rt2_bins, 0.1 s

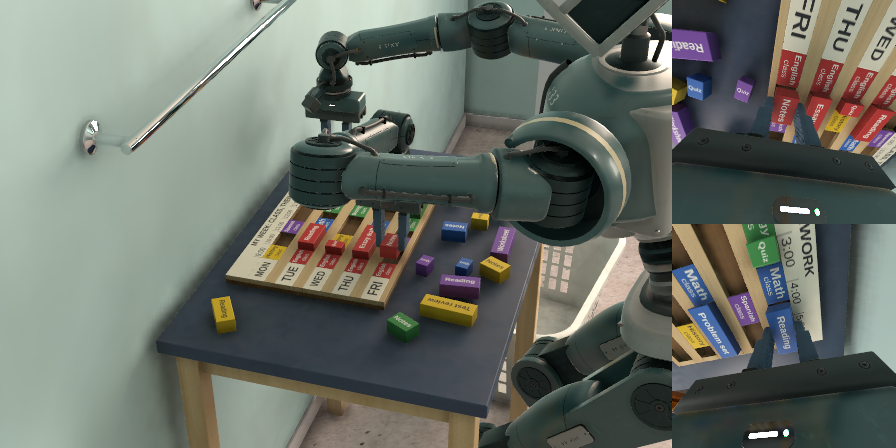R 633 -143 51, -1 0 -100, 98 22 -1, 29. L 371 102 52, 0 0 -100, 98 20 0, 29. Base. Camera -343 1368 983, 47 -71 -52, -85 -53 -3

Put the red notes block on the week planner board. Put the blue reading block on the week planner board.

0 128 128 128 128 128 128 216 128 128 128 128 128 128 216 128 128 128
